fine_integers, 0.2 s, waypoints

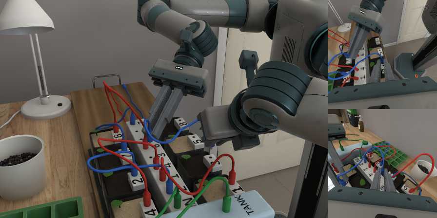R 507 305 172, 45 69 -57, 85 -53 3, 12. L 381 334 166, 14 -70 -70, -98 -20 0, 12. Base. Camera 499 880 520, -3 -89 -46, -100 3 -1
50689,30526,17246,-21408,-12058,-11506,1154,38097,33439,16613,19541,-15916,8134,1154,0,0,0

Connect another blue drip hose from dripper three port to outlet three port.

50445,30905,14845,-21002,-11101,-12141,0,38109,33429,15094,19589,-15958,8156,0,3,-20,-2
